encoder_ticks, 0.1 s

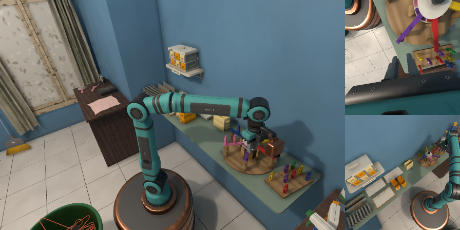R joints 6 -2 94 0 89 47, 628 -64 1042, 0 0 -100, 81 59 0, 22. Base. Camera 455 -783 1718, -22 81 -55, 98 19 -11
2122,2020,3116,2050,3056,2585,22,0,0,2048

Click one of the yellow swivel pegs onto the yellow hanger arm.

2137,2097,3057,2048,3035,2578,22,0,0,2048
